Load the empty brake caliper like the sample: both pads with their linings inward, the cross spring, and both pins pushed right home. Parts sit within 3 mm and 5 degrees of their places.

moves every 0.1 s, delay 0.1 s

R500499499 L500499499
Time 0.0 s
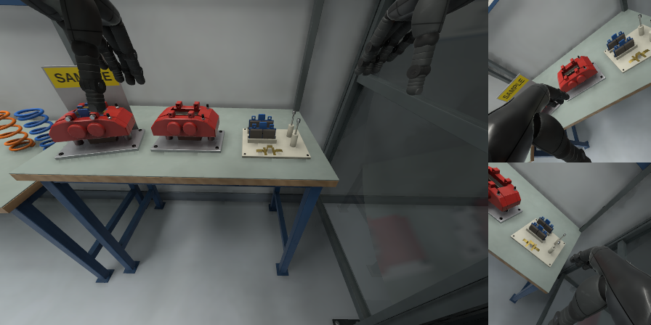C539 R554515328500600500492500600096t515488623i521606624m504606625r487607622l472604602e602525279 L453519317500600500508500400096t515512623i521394624m504394625r487393622l472396602e398520272 E495523

R500497498 L500497498
R500491497e500493497 L500492497e501494498
R499484496501500500500e500485494 L499485496501500500500e501488496
R499478495e500479492 L499479496e502483495
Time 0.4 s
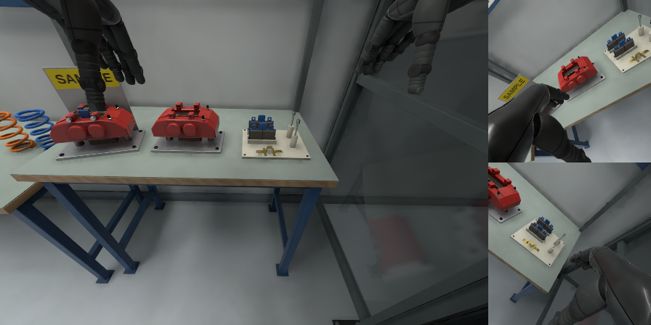C538 R554515329500600500492500600096t515488623i521606624m504606625r487607622l472604602e602525279 L453518317500600500508500400096t515512623i521394624m504394625r487393622l472396602e398520272 E495523

R499476496501500500500e500476491 L500476496501500500500e503481495
R500473498e499471490 L500473498e505478495
R500470500e497469490 L500470499e507477496
R499470500e496469492 L500470500e508477496
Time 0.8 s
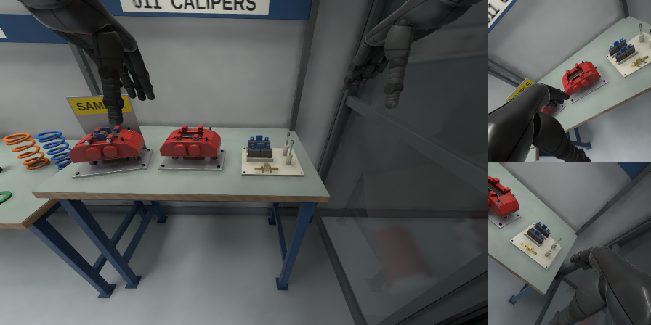C534 R553517337500600501492499600096t515488623i521606624m504606625r487607622l472604602e601526284 L452521326500600501508501400096t515512623i521394624m504394625r487393622l472396602e399524279 E495523

R499473499e497472492 L499473499e506478496
R500474499e498473492 L499475499e505478495
R500477499e498476493 L499477499e504480496
R499479499e498478494 L500479499e504482496
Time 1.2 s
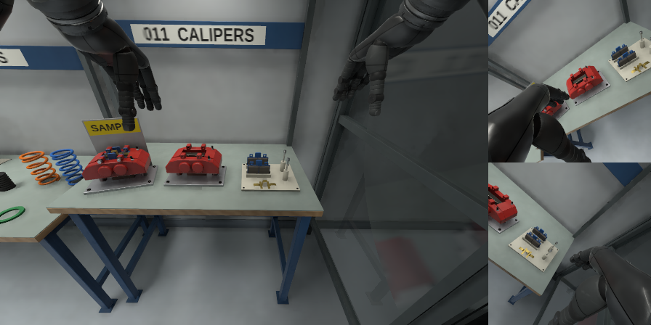C531 R553519344500600501492499600096t515488623i521606624m504606625r487607622l472604602e599527288 L452522333500600501508501400096t515512623i521394624m504394625r487393622l472396602e401527284 E495523

R499482500e499480495 L500482500e503484497
R499480500e499478495 L499480500e503482497
R500477499e499475494 L499477499e503480496
R499476498e498475494 L500476499e504479496
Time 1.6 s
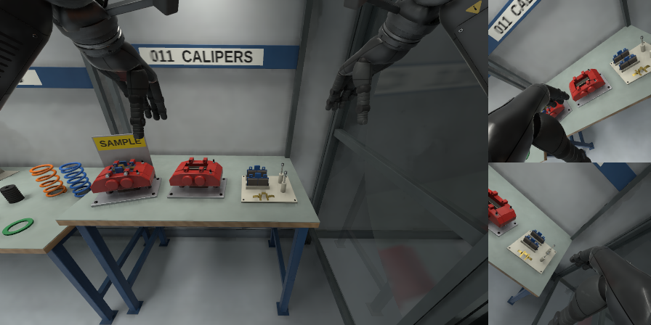C528 R552521350500600501492499600096t515488623i521606624m504606625r487607622l472604602e598528291 L451525339500600501508501400096t515512623i521394624m504394625r487393622l472396602e402530288 E495523

R499478499e498478495 L500479499e504482497
R499481500e498479496 L500481500e504483498
R500482500e499480496 L499482500e503484498
R500482500e499481497 L499482500e503485498
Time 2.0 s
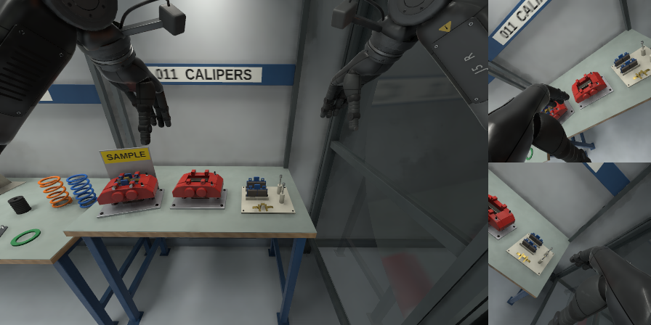C527 R552522354500600501492499600096t515488623i521606624m504606625r487607622l472604602e597530294 L451526343500600501508501400096t515512623i521394624m504394625r487393622l472396602e403532291 E495523

R500481499500500500500e499481497 L499482499e503484499
R499479499e498477497 L499479499500500500500e504482499
R499478499e498477497 L499478499e505482500
R499479500e498477497 L500479500e505482500
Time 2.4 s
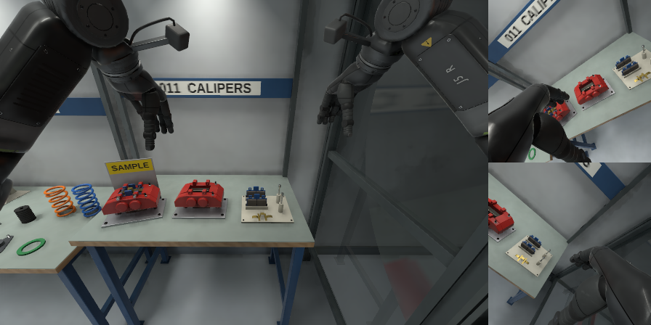C525 R552524359500600500492500600096t515488623i521606624m504606625r487607622l472604602e596529296 L451528347500600500508501400096t515512623i521394624m504394625r487393622l472396602e404534294 E495523

R499480500500500500500e499479498 L500481500e504483500
R499484500e501480498 L499484500e501484499
R499488500e502485498 L499489500499500500500e500488499
hold
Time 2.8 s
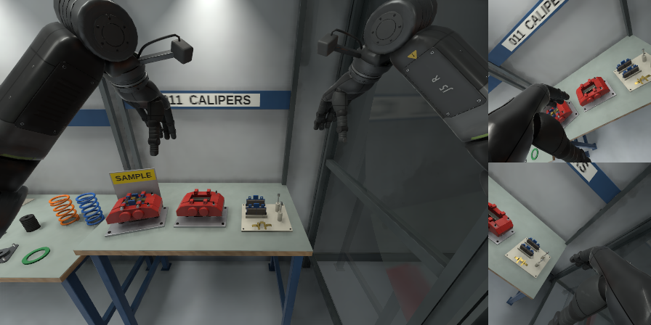C524 R551527362500600500492500600096t515488623i521606624m504606625r487607622l472604602e596531297 L450530350500600500508500400096t515512623i521394624m504394625r487393622l472396602e405537296 E495523

hold
hold
R500497498500500500500
hold
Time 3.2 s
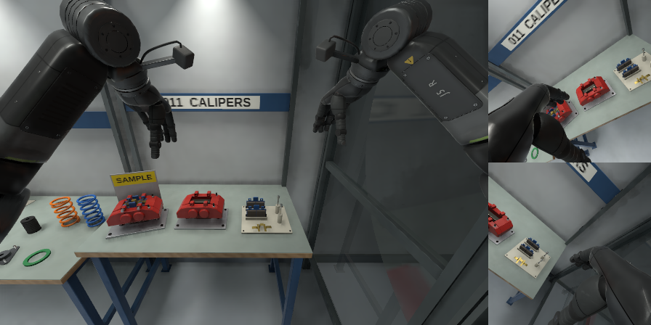C524 R551527362500600500492500600096t515488623i521606624m504606625r487607622l472604602e596531297 L450531350500600499508499400096t515512623i521394624m504394625r487393622l472396602e405537296 E495523

hold
hold
Ri501500500r500495501
Rm501500500r500472499l501485506
Ri502500500m502500500r501440477l505454502
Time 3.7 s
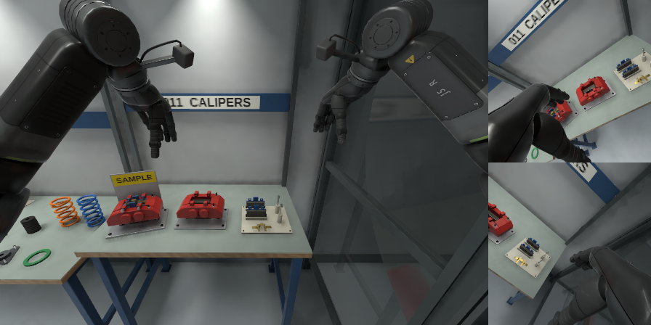C524 R551527362500600500492500600096t515488623i522605624m504606625r487598623l472601604e596531297 L450531350500600499508499400096t515512623i521394624m504394625r487393622l472396602e405537296 E495523

Rr502441452l507437478
Rr505466447l506452454
Rr503492468l504481457
Rr500499492l500500479
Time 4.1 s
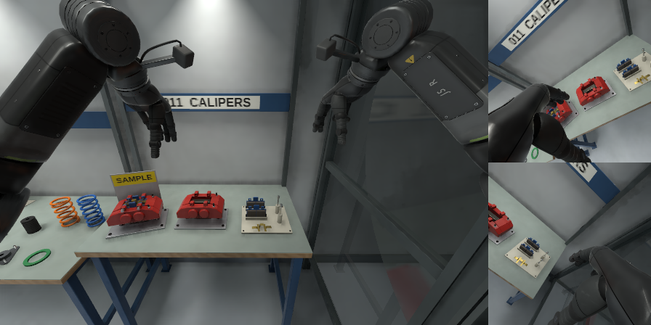C524 R551527362500600500492500600096t515488623i523606624m506606625r490540572l478537573e596531297 L450531350500600499508500400096t515512623i521394624m504394625r487393622l472396602e405537297 E495523

Rr500500498l501500496
R499499499r499500497l501500497
R498499499500500501500
R495500499500500503500
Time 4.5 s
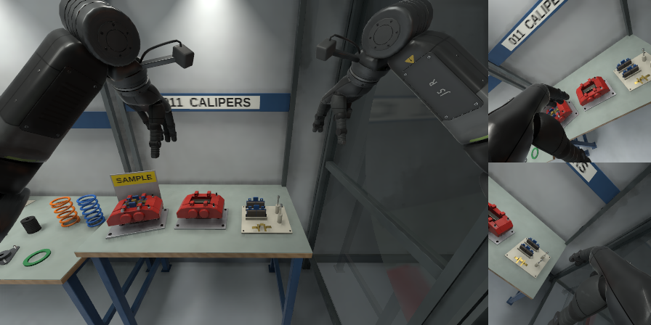C524 R551527362500600500492500600096t515488623i523606624m506606625r490540566l479539560e596531297 L450531350500600499508500400096t515512623i521394624m504394625r487393622l472396602e405537297 E495523

R491501498499499505500e501501500
R487503498499499508500e503501499
R484504497498499510500e504502498
R481504496497499513500e504504498
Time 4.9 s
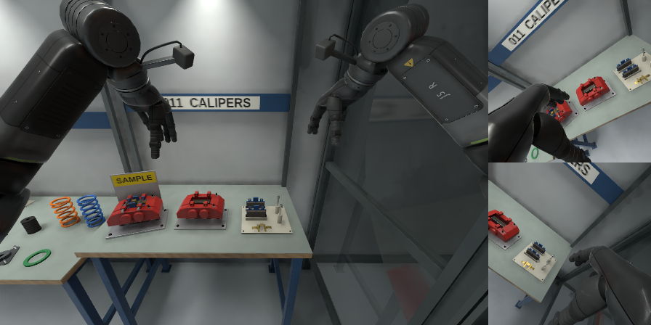C524 R546529362489599498491501600096t515488623i523606624m506606625r490540566l479539560e597532297 L450531350500600500508500400096t515512623i521394624m504394625r487393622l472396602e405537297 E495523

R477504495496499516500e505504498
R473503493495499519500e506505498
R470502491493500522500e507506497
R468501489491501525500e508506496
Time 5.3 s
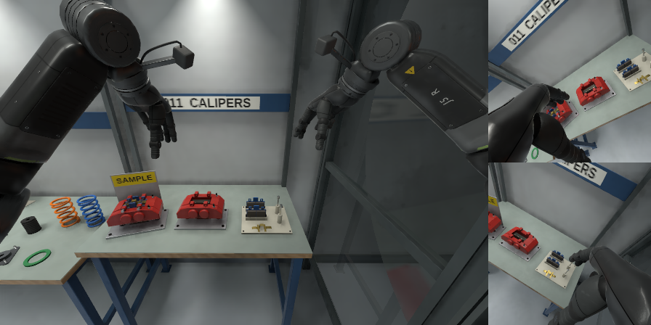C524 R536531360469595493489504599096t515488623i523606624m506606625r490540566l479539560e599533296 L450531350500600500508500400096t515512623i521394624m504394625r487393622l472396602e405537297 E495523

R467498487488501527500e508507496
R467495484485502530500e509508496
R468492483481503532500e510508495
R470487483478504534500e510509495
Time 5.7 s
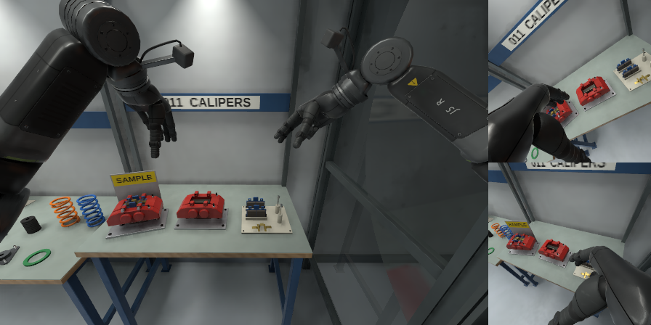C524 R522529354435573478487518598096t515488623i523606624m506606625r490540566l479539560e602535295 L450531350500600499508499400096t515512623i521394624m504394625r487393622l472396602e405537297 E495523

R473482483473505536500e510509495
R477479485469506537500e510510495
R483474489464508538500e510511495
R488472496459509539500e510510494
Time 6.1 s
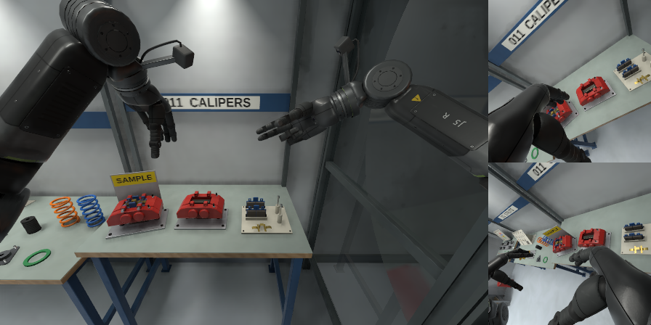C524 R510520348408521466479546586096t515488623i523606624m506606625r490540566l479539560e606538293 L450531350500600499508500400096t515512623i521394624m504394625r487393622l472396602e405537297 E495523

R493471505453510541500e509511495
R497473514447510541500e506510497
R500480523444510540500e503510500
R501489529444509537500
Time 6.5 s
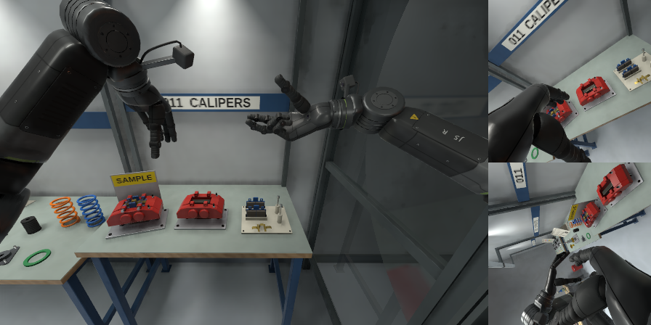C524 R508506352413451490453574548096t515488623i523606624m506606625r490540566l479539560e610542291 L450531350500600499508500400096t515512623i521394624m504394625r487393622l472396602e405537297 E495523

R501498532444508536500
R502508534444507535500
R504517533444506535500
R505527532444505535500
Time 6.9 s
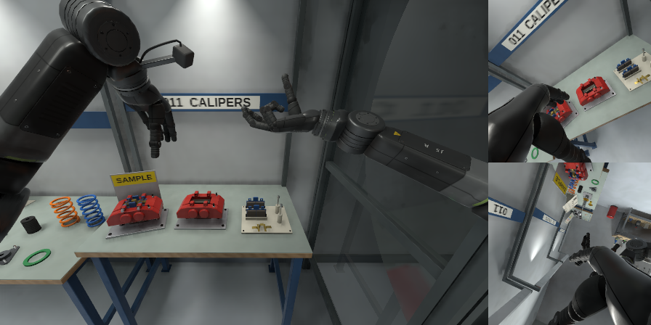C524 R511506368448430549420559499096t515488623i523606624m506606625r490540566l479539560e609546292 L450531350500600499508500400096t515512623i521394624m504394625r487393622l472396602e405537297 E495523

R506536530444506535500
R506544526445507535500
R506549521447508535500e496512506
R506555516449510534500e496509504
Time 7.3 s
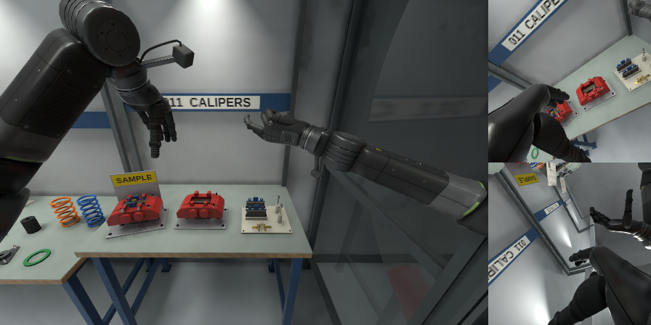C524 R515527383484479596402495483096t515488623i523606624m506606625r490540566l479539560e607551295 L450531350500600499508499400096t515512623i521394624m504394625r487393622l472396602e405537297 E495523

R507559511450513533500e497507503
R509565506451515532500e497508504
R512563500455517530500e497505503
R515566496457520527500e500506501
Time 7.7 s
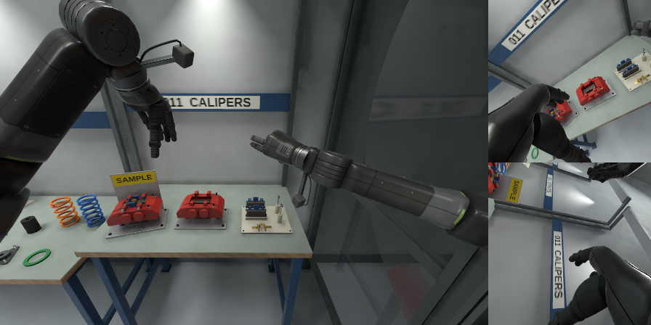C524 R519551387498535594412455515096t515488623i523606624m506606625r490540566l479539560e607553296 L450531350500600500508500400096t515512623i521394624m504394625r487393622l472396602e405537296 E495523

R517565491460523524500e498504502
R517562486463524521500e498504502
R517556482467525519500e499502501
R518553479469525516500e499503501
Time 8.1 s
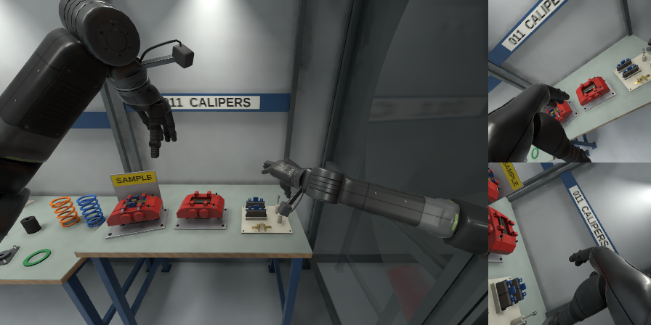C524 R526579382503579561442451565096t515488623i523606624m506606625r490540566l479539560e607556296 L450531350500600500508500400096t515512623i521394624m504394625r487393622l472396602e405537296 E495523

R518547477473525513500e499503501
R517541476476524510500e499503501
R515536476479523508500e499501501
R514530477482521506500e499502501
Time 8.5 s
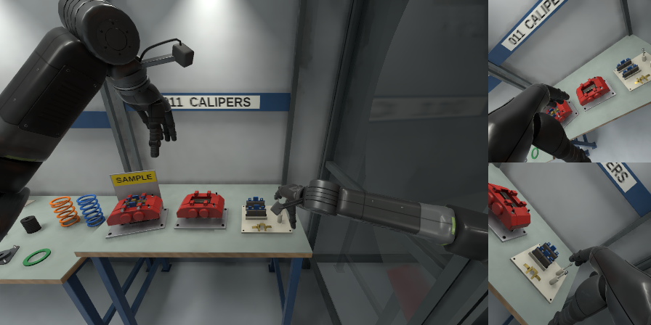C524 R533599371502596527478474594096t515488623i523606624m506606625r490540566l479539560e607557296 L450531350500600499508499400096t515512623i521394624m504394625r487393622l472396602e405537297 E495523

R512526479485518504500e499501501
R511521481488516503500e499502501
R509515483490513502500e500500500
R508512486492511501500
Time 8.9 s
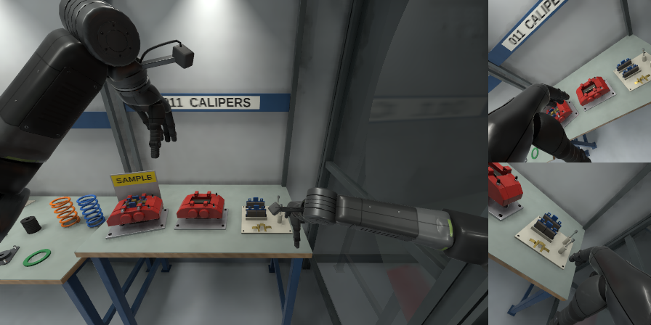C524 R539610362500600506505494600096t515488623i523606624m506606625r490540566l479539560e607558296 L450531350500600499508499400096t515512623i521394624m504394625r487393622l472396602e405537297 E495523

R506508490494508500500
R503506493497505500500
hold
hold
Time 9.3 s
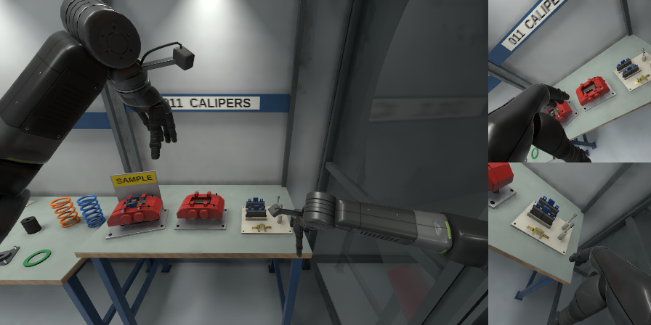C524 R541614359500600500514500599096t515488623i523606624m506606625r490540566l479539560e607559296 L450531351500600499508499400096t515512623i521394624m504394625r487393622l472396602e405538297 E495523

hold
hold
hold
R499497498
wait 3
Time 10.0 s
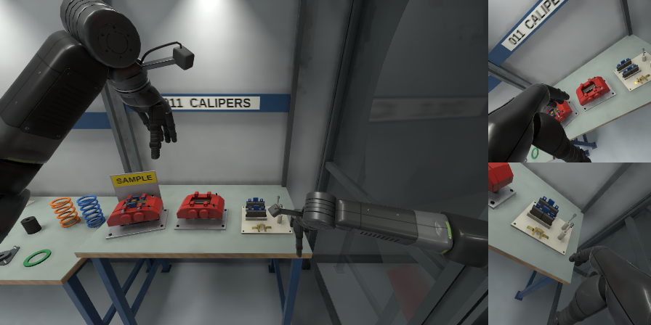C524 R540613359500600500514500599096t515488623i523606624m506606625r490540566l479539560e607559296 L450531351500600499508500400096t515512623i521394624m504394625r487393622l472396602e405537297 E495523

R499499499499500500500t500504501i500493501m500496500 L492513494501508500500t500497501i500503501m500504500r500504500l500503502e481509492
Rt500509501i500487501m500491500 L484528489501515500500t500491501i500509501m500509500r500510500l500507504e463518483
Rt500511501i501486501m500488500 L477538485500519500500t500488501i500511501m500512500r500512500l500509504e454521475
Rt500513500i501488500m500488500 L477538485500520499500t500488500i500512500m500512500r500512500l501509504e456522472
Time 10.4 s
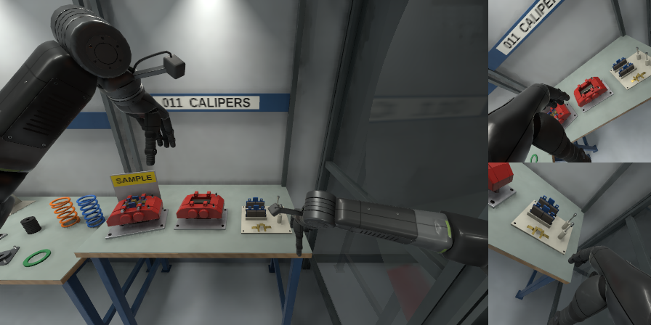C524 R540613359500600499514501599093t515492624i523598625m506602625r490540566l479539560e606559296 L448536349499600500498500400096t515509624i521398625m504398625r488398622l472399604e397540293 E495523

Rt500512500i500489500m500488500 L479537485500519499500t500489500i500511500m500512500r500512500l501508503e463525474
Rt500513500i500489500m500488500 L480537486499519499500t500488500i500511500m500512500r500512500l500509502e467528474
Rt500514500i500489500m500488500 L481537486499519500500t500486500i500511500m500512500r500512500l500512501
Rt500512500i500488500m500488500 L480537486500520500500t500488500i500511500m500512500r500512500l500514501
